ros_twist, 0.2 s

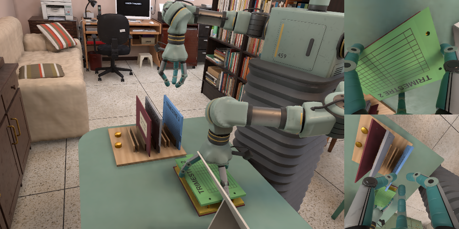R 472 -254 236, 0 0 -100, -95 31 0, 25, tips 0 -21 147, 18 10 147, -17 11 147. L 569 75 41, -1 -1 -100, 33 94 -1, 142, tips 0 90 141, 78 -46 141, -78 -45 141. Base. Camera 1059 447 567, -57 -68 -46, -78 62 7

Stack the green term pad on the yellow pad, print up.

right_twist: {linear: {x: 0.000, y: 0.000, z: 0.000}, angular: {x: 0.00, y: 0.00, z: 0.00}}
right_gripper: {position: 0.025}
right_thumb: {thumb_x: 0.000, thumb_y: 0.000, thumb_z: 0.000}
right_index: {index_x: 0.000, index_y: 0.000, index_z: 0.000}
right_middle: {middle_x: 0.000, middle_y: 0.000, middle_z: 0.000}
left_twist: {linear: {x: 0.000, y: -0.004, z: -0.005}, angular: {x: 0.00, y: 0.00, z: 0.00}}
left_gripper: {position: 0.142}
left_thumb: {thumb_x: -0.005, thumb_y: 0.001, thumb_z: 0.000}
left_index: {index_x: 0.000, index_y: 0.000, index_z: 0.000}
left_middle: {middle_x: 0.000, middle_y: 0.000, middle_z: 0.000}
cmd_vel: {linear: {x: 0.000, y: 0.000}, angular: {z: 0.00}}
